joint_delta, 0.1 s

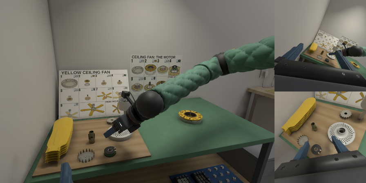R joints 72 39 -100 122 19 -72 -93, 703 -31 97, 71 14 -69, 20 -98 0, 76. L joints -23 -4 21 144 -109 48 -40, 508 285 213, 91 -41 8, -42 -89 20, 110. Torso joints 757. Base. Camera 277 292 416, 66 -69 -29, -72 -69 3

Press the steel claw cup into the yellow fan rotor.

R504451500462518534469500 B500500500
